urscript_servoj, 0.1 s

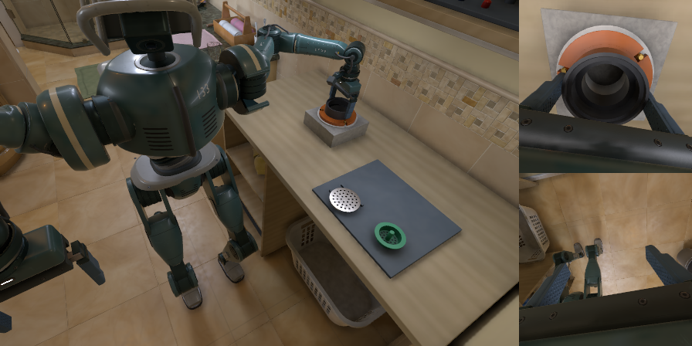R joints -20 129 33 107 -53 86 -146, 394 -307 1153, 0 0 -100, 0 -100 0, 110. L joints 94 140 -92 106 -92 92 45, 65 624 968, -1 -1 -100, -98 20 0, 105. Torso joints 409. Base. Camera 665 -142 1569, -57 38 -73, 54 84 2
servoj([-0.3504, 2.2576, 0.5760, 1.8717, -0.9240, 1.4964, -2.5467]) # right
rq_move(0) # right
servoj([1.6380, 2.4402, -1.5988, 1.8562, -1.6102, 1.6104, 0.7858]) # left
rq_move(11) # left
set_torso([0.409])
set_base([0.000, 0.000, 0.0000])

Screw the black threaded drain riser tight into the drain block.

servoj([-0.3541, 2.2554, 0.5733, 1.8770, -0.9290, 1.4896, -2.5442]) # right
servoj([1.6432, 2.4439, -1.6086, 1.8582, -1.6152, 1.5994, 0.2943]) # left
rq_move(16) # left
set_torso([0.412])
set_base([0.000, 0.000, -0.0001])
